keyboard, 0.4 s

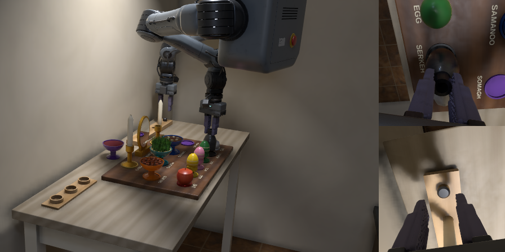R -83 547 2040, 0 100 0, 95 0 -31, 38. L 121 518 1620, 0 100 0, -83 0 55, 23. Base. Camera 634, 2 30 95, 100 -7 0

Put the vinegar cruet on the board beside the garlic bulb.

R> d1 f4 s1 L> f2 s1 x5
